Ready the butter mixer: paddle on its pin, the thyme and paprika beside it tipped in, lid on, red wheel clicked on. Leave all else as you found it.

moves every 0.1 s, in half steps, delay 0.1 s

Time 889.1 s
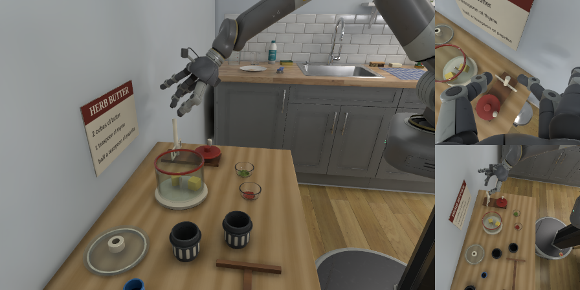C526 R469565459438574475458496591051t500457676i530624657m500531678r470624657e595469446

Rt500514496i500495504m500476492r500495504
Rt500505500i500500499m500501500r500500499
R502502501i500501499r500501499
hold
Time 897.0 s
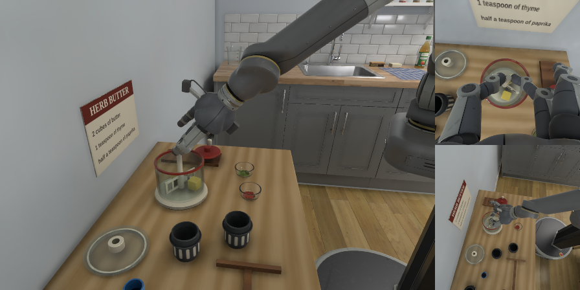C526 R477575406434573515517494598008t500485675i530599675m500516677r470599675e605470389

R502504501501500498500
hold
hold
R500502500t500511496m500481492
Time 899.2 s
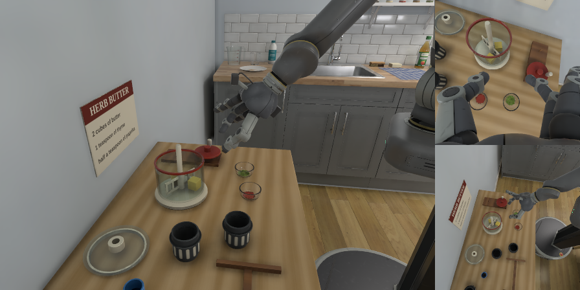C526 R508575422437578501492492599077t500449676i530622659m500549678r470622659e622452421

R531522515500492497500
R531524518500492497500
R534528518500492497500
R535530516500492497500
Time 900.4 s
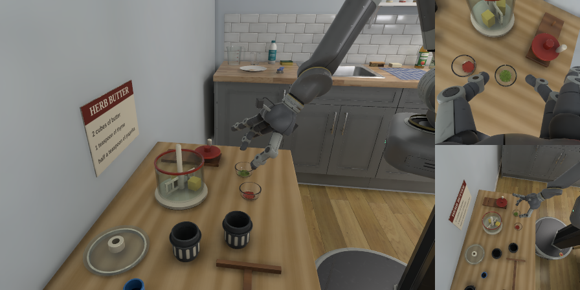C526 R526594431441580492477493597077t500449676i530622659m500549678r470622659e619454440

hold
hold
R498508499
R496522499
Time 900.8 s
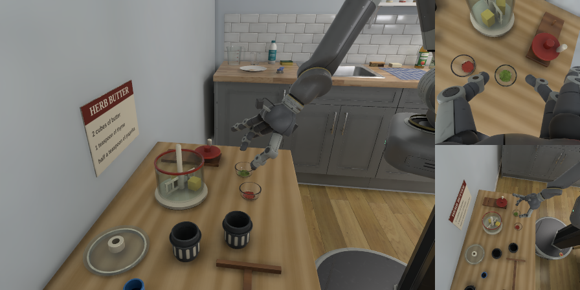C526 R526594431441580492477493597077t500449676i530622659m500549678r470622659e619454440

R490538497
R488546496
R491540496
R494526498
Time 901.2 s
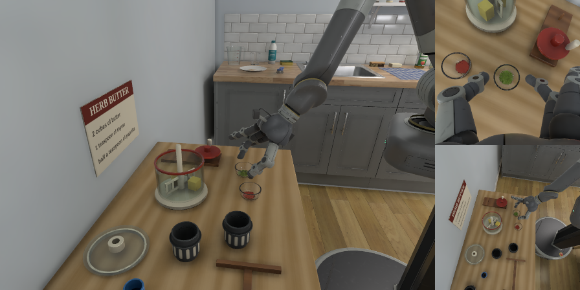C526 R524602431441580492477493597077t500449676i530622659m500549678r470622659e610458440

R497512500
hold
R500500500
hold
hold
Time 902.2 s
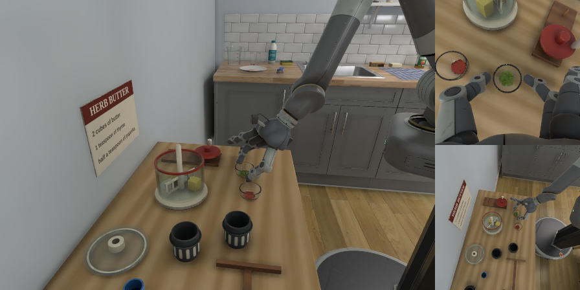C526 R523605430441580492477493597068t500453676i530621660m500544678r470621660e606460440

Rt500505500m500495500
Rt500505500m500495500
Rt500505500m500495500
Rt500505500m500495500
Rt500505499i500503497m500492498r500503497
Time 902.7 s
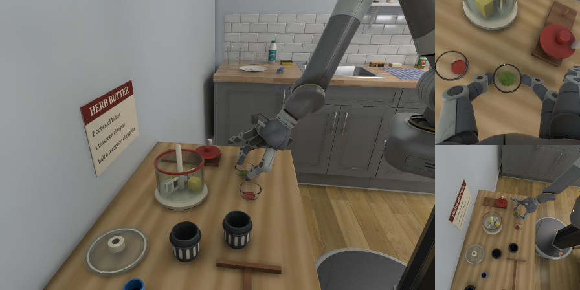C526 R523605430441580492477493597056t500459676i530621661m500539678r470621661e606460440

Rt500510498i500499501m500483496r500499501
Rt500516496i500495504m500475493r500495504
R500494500i500493505r500493505
R500482500t500517496i500492506m500475494r500492506
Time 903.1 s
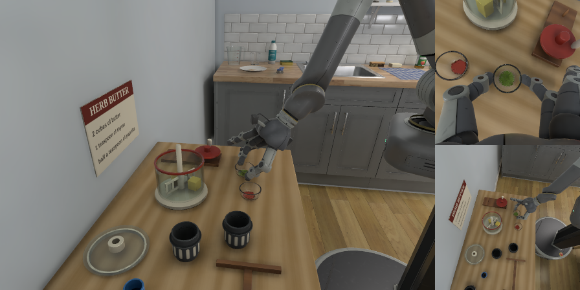C526 R523605430441580492477493597053t500460676i530617664m500537678r470617664e606460440

R492466494498502496500i500492505r500492505
R478452486495506494500i500492505r500492505
R461440479491510488500i500493504r500493504
R450432473487516483500i500493504r500492504
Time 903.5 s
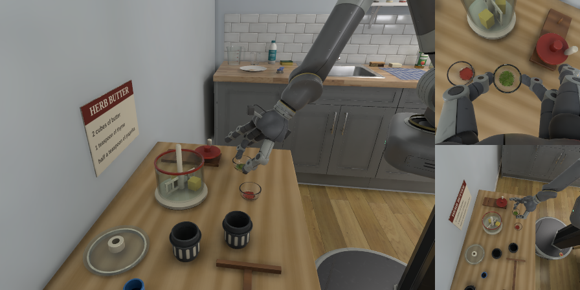C526 R520597428443582492480496598053t500461676i530607670m500537678r470607670e612457440

R447434474484520481500i500493504r500493504
R453444473481522479500i500494503r500493503
R457452478481522479500i500496502r500494503
R460458480482520477500
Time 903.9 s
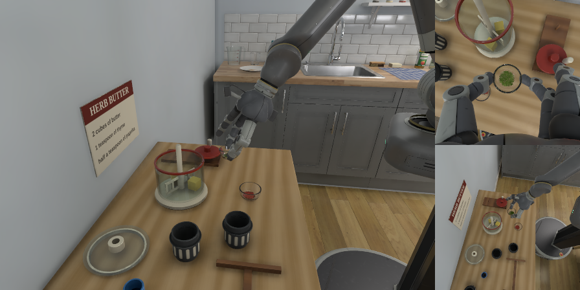C526 R509583423455588489497511599053t500461676i530599675m500537678r470598675e614456441

R463462480482520477500i500497501r500497501
R466464482481522479500e470518510
R467466483481522479500
R469468485483522480500i500498501
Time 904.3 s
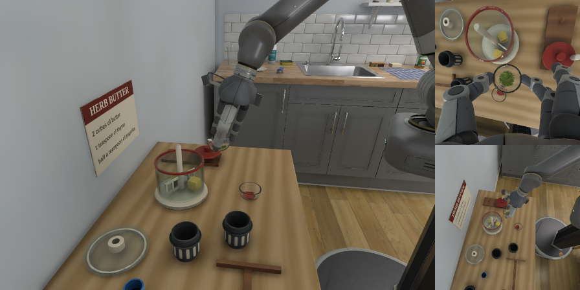C526 R502575418468593483516523596053t500461676i530596676m500537678r470594676e609459442

R469470482483522480500
R469472482481520479500
R466472485481520479500
R466472485481522479500
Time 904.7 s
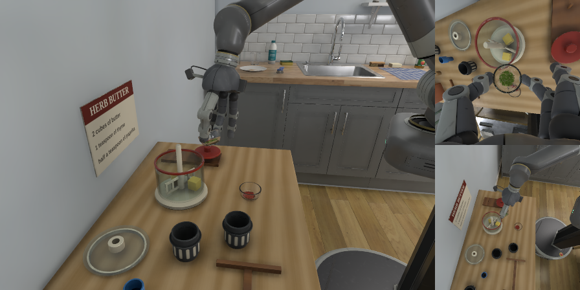C526 R495568414480595474536531588053t500461676i530594677m500537678r470594676e601464442

R466474482481522479500
R464474481483522480500
R461476481483520480500
R458478479481520481500
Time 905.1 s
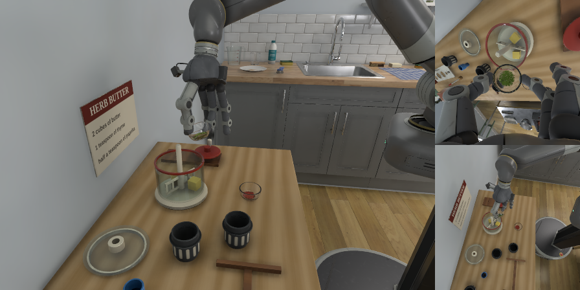C526 R487562410491593464556535576053t500461676i530594677m500537678r470594676e591472443

R463488480485516484500
R473500485490510490500
R486506492494506495500
hold
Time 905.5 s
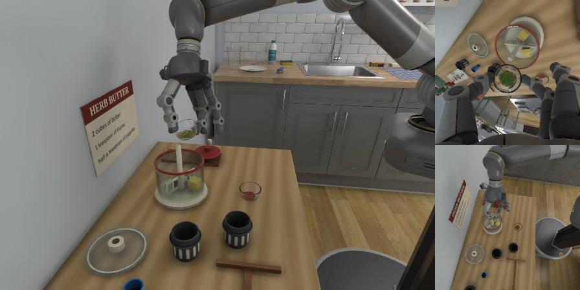C526 R480560406496590456567535566053t500461676i530594677m500537678r470594676e581483442

R500500500
R500500500
hold
hold
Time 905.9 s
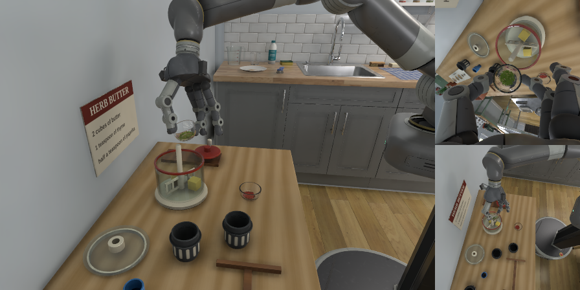C526 R480561406496590456567535565053t500461676i530594677m500537678r470594676e580484442

hold
R499498502497504498500
R498500503492508497500
R496504505485512497500
R498506506476518495500
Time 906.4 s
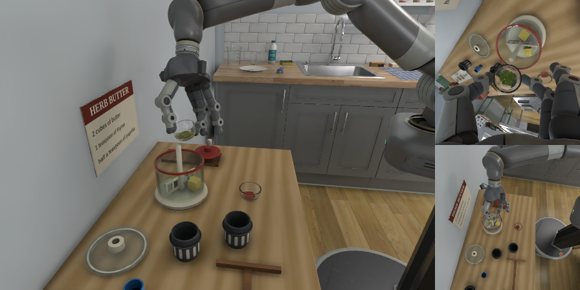C526 R480561406496588453570536562053t500461676i530594677m500537678r470594676e580484443

R496506509469526492500
R494506511463530490500
R496506512462530491500
R499506512462532494500
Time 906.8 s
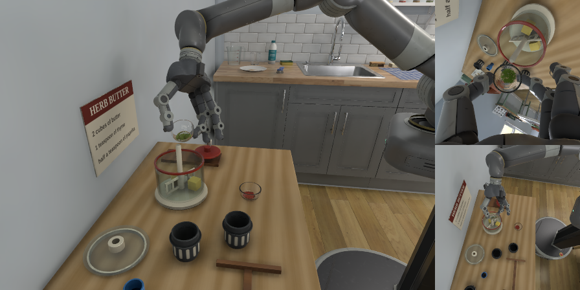C526 R478562407491577436581543540053t500461676i530594677m500537678r470594676e581485451

R502504511462532497500e528496560
R503502510463532500500
R502502511464530501500
R503502510466528502500
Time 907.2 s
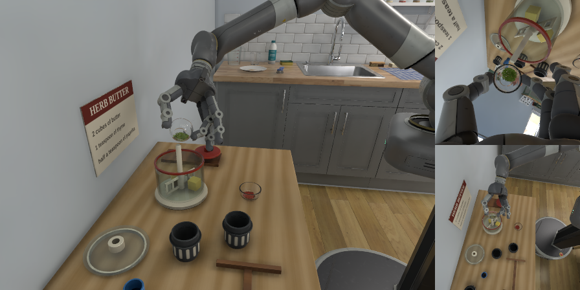C526 R478563409476557421588547506053t500461676i530594677m500537678r470594676e586485463

R507502508469526505500
R507502508472524507500
R507502508474522508500
R506504505474522508500
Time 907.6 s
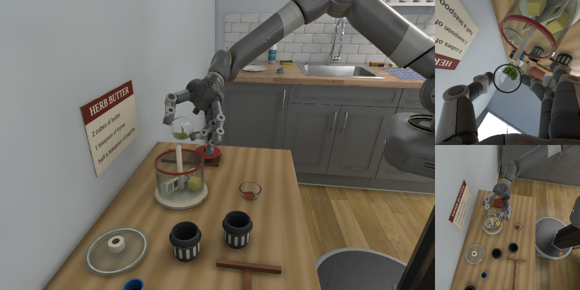C526 R478563411458537417585548478053t500461676i530594677m500537678r470594676e592486474

R506504505474522508500
R506502505474522508500
R508504503476522509500
R508504503476522512500
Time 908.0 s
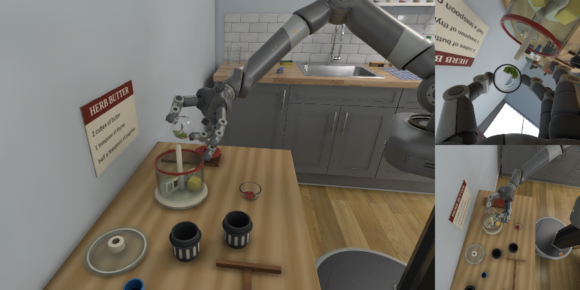C526 R479563412442518420577546455053t500461676i530594677m500537678r470594676e596491485

R508504503478522513500
R508504503478522513500e512568554
R507504500478520513500e507572548
R507504500480518513500
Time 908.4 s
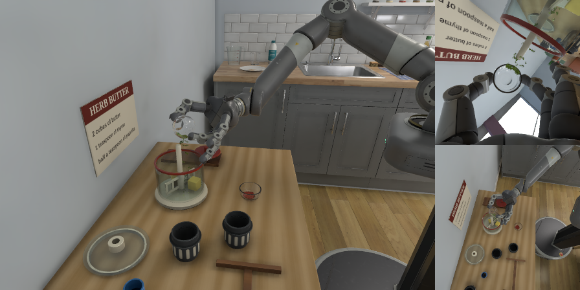C526 R480563413429499430563543435053t500461676i530594677m500537678r470594676e599504497

R504504501486514509500
R503504502491510506500
hold
hold
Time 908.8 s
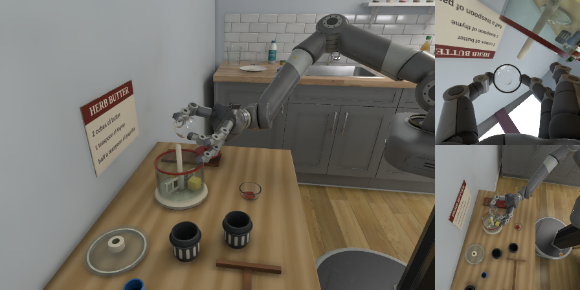C526 R481564413422486439552539424053t500461676i530594677m500537678r470594676e599515502

hold
hold
R501498498
R506494499503498502500
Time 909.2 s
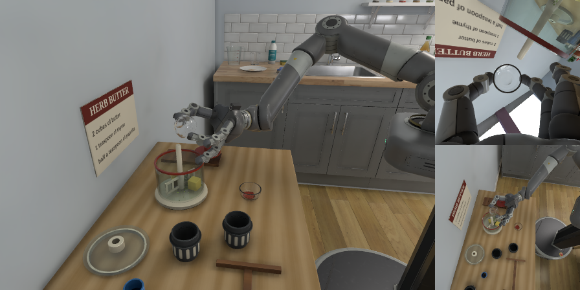C526 R481564413422486439552539424053t500461676i530594677m500537678r470594676e599515503

R512490501512496504500
R521484505522492507500
R530478507530488510500
R536478512540484512500
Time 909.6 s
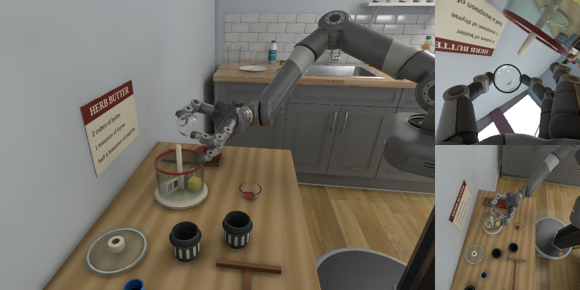C526 R484562413424489436553547429053t500461676i530594677m500537678r470594676e601510502

R540480512548480516500
R542486514553478516500
R539494514554478518500
R538500513554478518500
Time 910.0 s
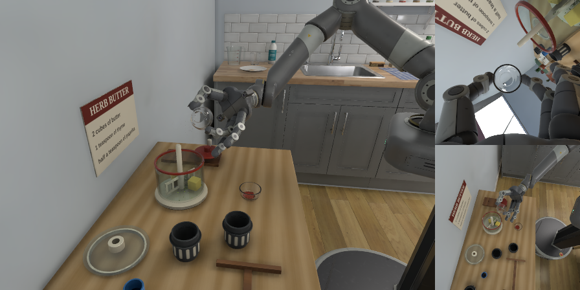C526 R493558416434505425554573457053t500461676i530594677m500537678r470594676e609493498

R537504515554478518500
R537508515553478516500
R533510512553478516500
R530514513554478518500
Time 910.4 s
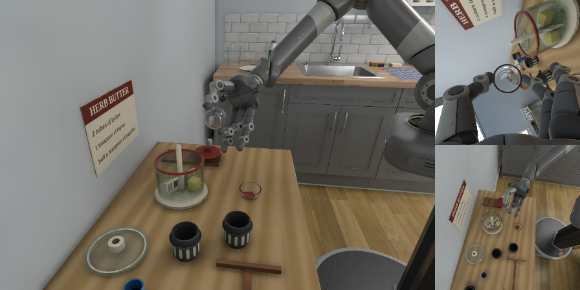C526 R501560419444528422546589499053t500461676i530594677m500537678r470594676e615478489

R530516513554478518500
R532520511553478516500
R532522511553478516500
R529526511555480516500e521462451
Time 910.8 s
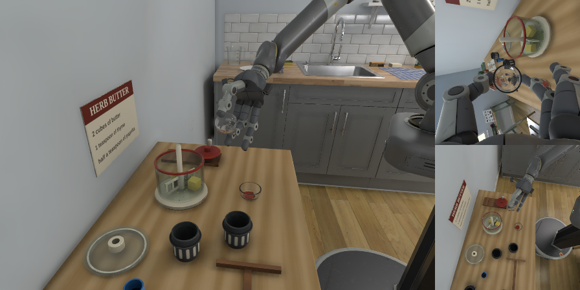C526 R508564422451552430531586542053t500461676i530594677m500537678r470594676e620467477

R529528511555480516500e520466450
R529532511553480516500e516470447
R527536510553480516500e512472450
R527542510553480516500e509478454
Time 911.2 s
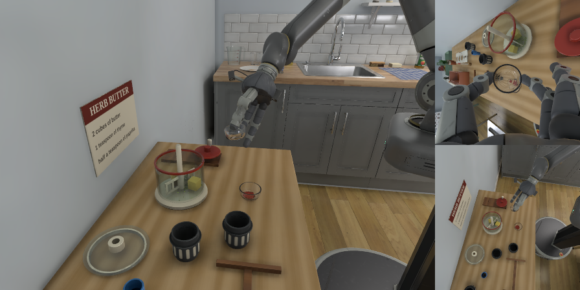C526 R515571425452571448511564576053t500461676i530594677m500537678r470594676e624460467

R526548512554478515500e502484460
R526560512554480515500e494492468
R524568511553480516500
R520576510548482516500
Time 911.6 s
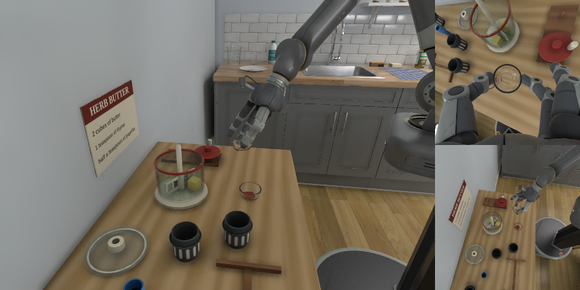C526 R520582428449581471491528596053t500461676i530594677m500537678r470594676e625456459

R514582508540486512500
R506572505528490509500
R502558501516494505500
R502540501
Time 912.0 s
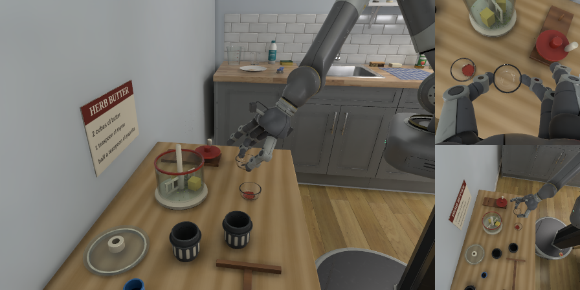C526 R523599430443581489477497597053t500461676i530594677m500537678r470594676e614461459

R502528501503502500500
R500514500
hold
hold
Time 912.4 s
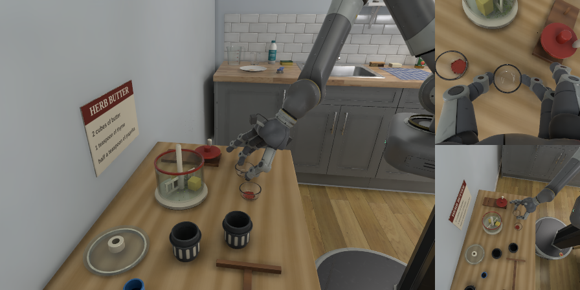C526 R523605430442581492477494597053t500461676i530594677m500537678r470594676e608464460

R500502500
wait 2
R500500500t500508498m500487497
Rt500501500m500499500
R500498500t500499500m500501500
R500496500t500497500m500502500
R500486500t500496500m500503500
R500474500500498500500t500492500i500509496m500508500r500509496
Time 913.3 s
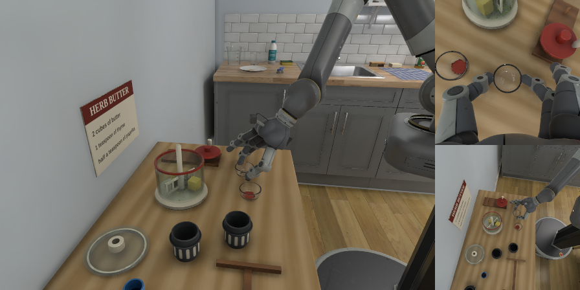C526 R523605431442581492477494597058t500459676i530594677m500539678r470594676e609464460

R501462498500494500500t500489500i500517491m500510500r500519490
R501454496501488498500t500492500i500523486r500520489
R501450486501476496500t500496500i500519487m500504500r500516489
R501448476501466496500i500512491r500512491
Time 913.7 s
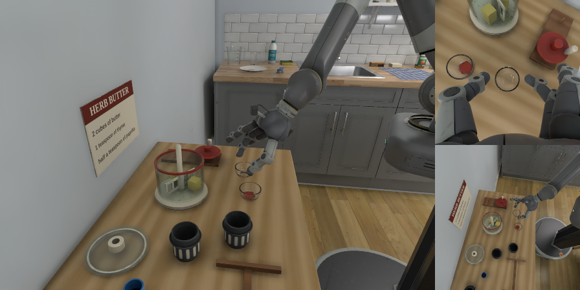C526 R523597430443582490473493596076t500449676i530610668m500548678r470611668e615459456

R502456467500458497500i500507494r500505496
R505466459498454499500i500504496r500509492
R503478455498454499500r500505496
R502488450499454502500i500504497r500504496
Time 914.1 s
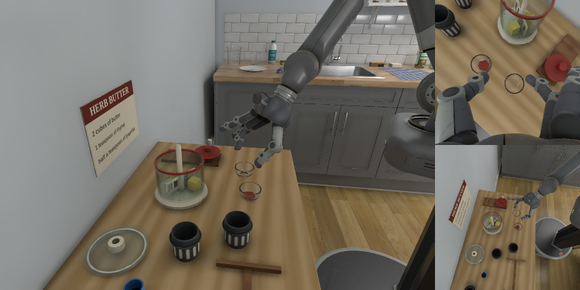C526 R524587422450583474446494584078t500449676i530622660m500549678r470621660e623457458

R503500445498456503500i500503497r500502498
R504512448495458504500i500503497
R503524455495466504500
R502532467495476504500i500501499
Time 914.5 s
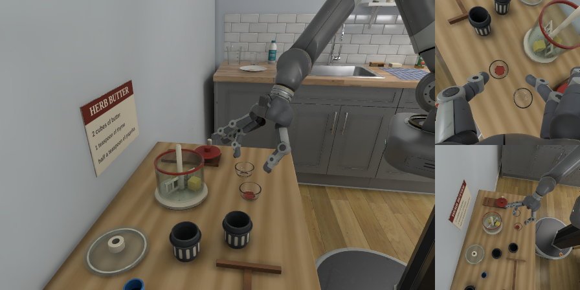C526 R525587411461582458421493561078t500449676i530623658m500549678r470624657e619463468

R501530481496486502500
R501522496
R502512501
hold
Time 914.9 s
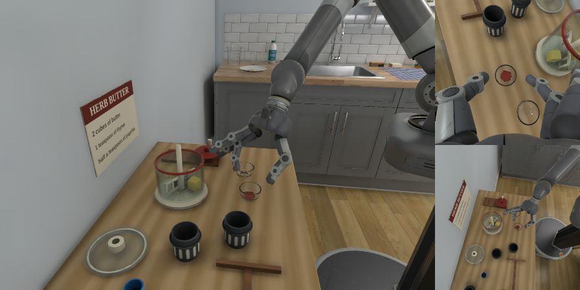C526 R525593406465580452414493551078t500449676i530624657m500549678r470624657e612469475

R500500500
hold
hold
R500510497
R498522493
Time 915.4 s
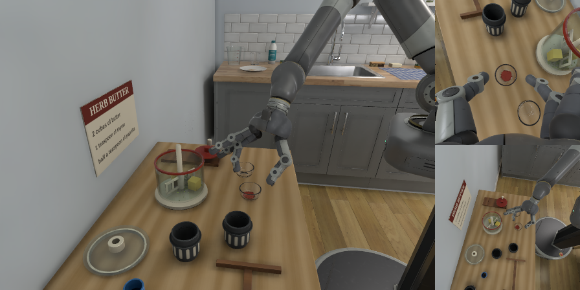C526 R526594406464580452415493551078t500449676i530624657m500549678r470624657e612470475

R494538491
R493546490
R493540490
R496526492502500501500
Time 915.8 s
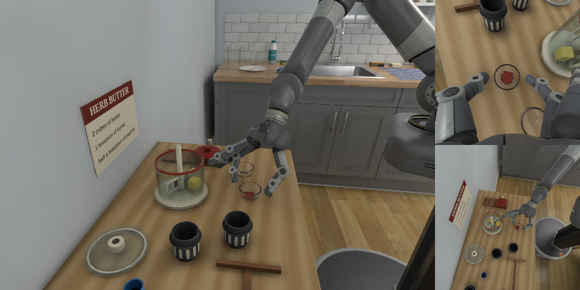C526 R524602404465580452414493551078t500449676i530624657m500549678r470624657e606475476

R500514497
hold
hold
hold
Rt500505500m500495500
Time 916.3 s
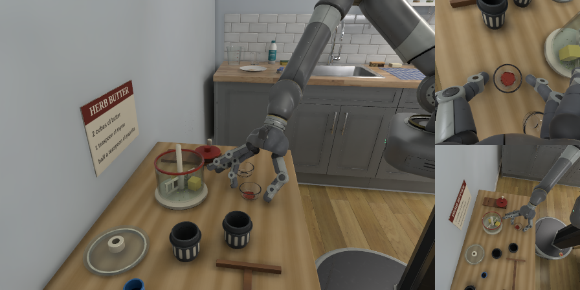C526 R524605403464580452414493551078t500449676i530624657m500549678r470624657e603477476

hold
Rt500505500m500495500
Rt500505500m500495500
Rt500505500m500495500
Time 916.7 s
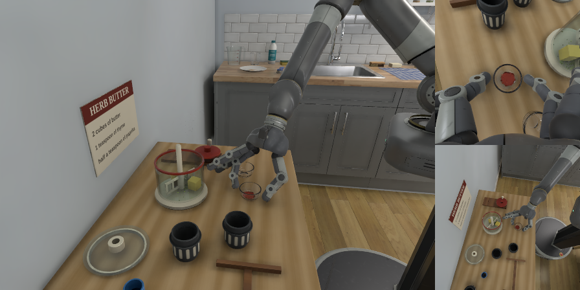C526 R524605403464580452414492551068t500453676i530624657m500545678r470624657e603477476

Rt500505500m500495500
Rt500505500m500495500
Rt500505500m500495500
Rt500505500m500495500
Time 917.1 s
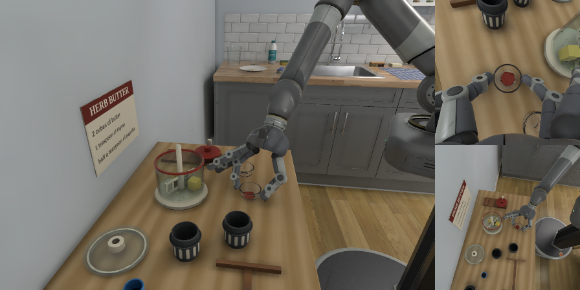C526 R524605403464580452414492551057t500458676i530624657m500539678r470624657e603477476

Rt500501500m500498500
Rt500506499i500497503m500490498r500497503
Rt500512497i500493506m500480495r500493506
Rt500516496i500493506m500475493r500493506
Ri500492506r500492506
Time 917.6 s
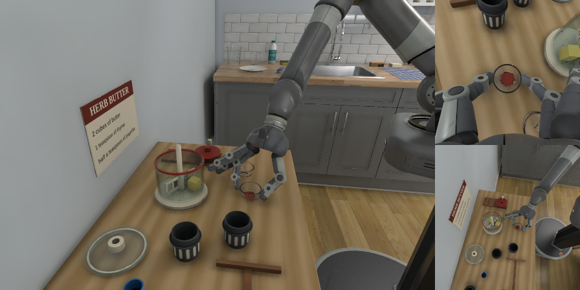C526 R524605403464580452414492551053t500460676i530620661m500536678r470620661e603477476

R500494500t500517496i500492506m500475493r500492506
R502484501i500492506r500492506
R508466503503500500500i500492505r500492505
R514448508506500499500i500492505r500492505
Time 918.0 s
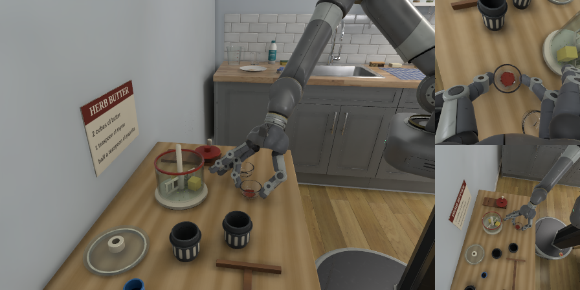C526 R524603403464580452415492551052t500461676i530611668m500536678r470611668e604476475

R509430512512502501500i500492505r500493504
R492414514519504501500i500492505r500493504
R473408513527504500500e552430392
R458410509533504499500r500495502e537448396
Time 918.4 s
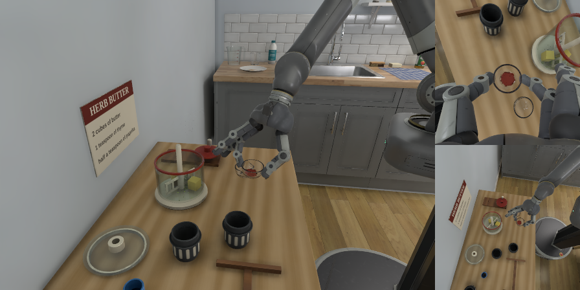C526 R524586406463585462416486552052t500461676i530601674m500536678r470602673e615462463

R448420509534506501500e519466407
R445432504536506502500r500497501e502484427
R444444501538506503500r500496502e485498447
R442454502538506503500e472506454
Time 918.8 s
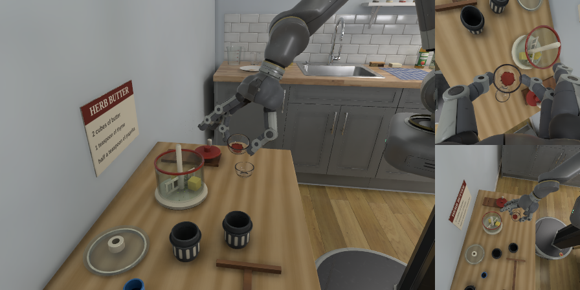C526 R514570408461591487418472550052t500461676i530599675m500536678r470597675e620454444

R439462502538506503500e459512455
R437468498540508502500
R434474496540508502500
R430482493539506504500
